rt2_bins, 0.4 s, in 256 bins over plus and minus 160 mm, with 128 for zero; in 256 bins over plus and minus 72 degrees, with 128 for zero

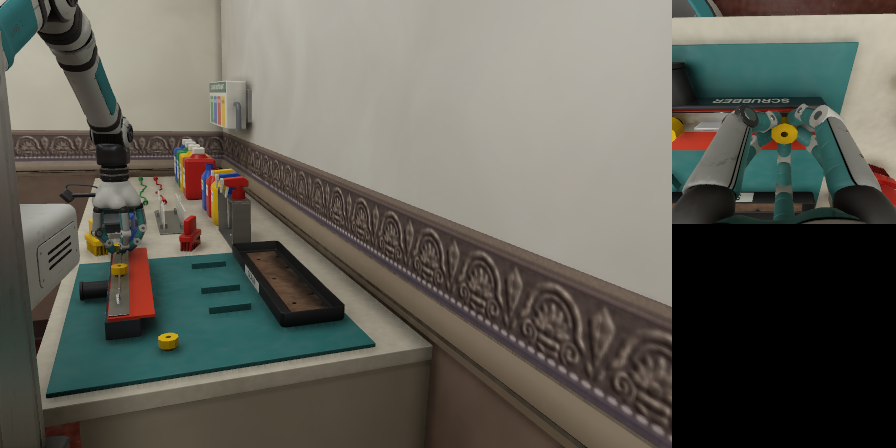R 703 -29 75, 0 0 -100, 73 -68 0, 23, tips 0 -18 146, 19 -6 146, 12 16 146, -12 17 146, -19 -6 145. Camera -502 -308 411, 96 -17 -23, -17 -99 3

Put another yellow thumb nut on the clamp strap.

0 128 128 128 128 129 48 241 128 128 128 128 128 128 128 128 128 128 128 128 128 128 128
